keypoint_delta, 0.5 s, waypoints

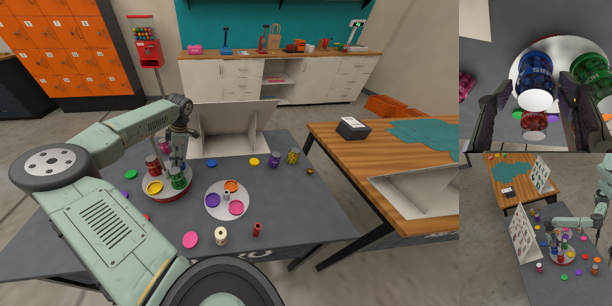R -239 478 495, -26 96 -8, 29 0 -96, 68. Base. Camera 1354, 0 68 74, 100 0 0

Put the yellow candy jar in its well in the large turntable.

R528460506503501500504502501 B500500500
